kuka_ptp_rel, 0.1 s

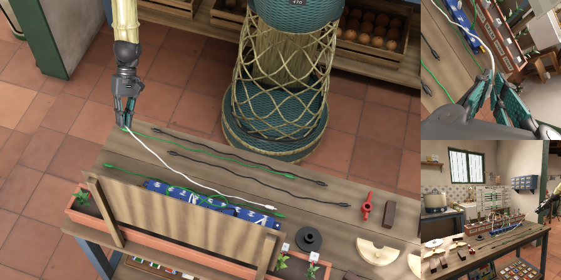R joints 151 34 -14 118 -24 14 131, 733 -496 973, 69 2 -73, 44 -81 39, 11. Torso joints 642. Base. Camera 1556 -59 2308, -51 -10 -85, -18 98 0

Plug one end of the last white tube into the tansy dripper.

PTP_REL {A1 -0.49, A2 1.36, A3 0.67, A4 -0.06, A5 0.96, A6 3.67, A7 0.32}
GRIP(0.3)
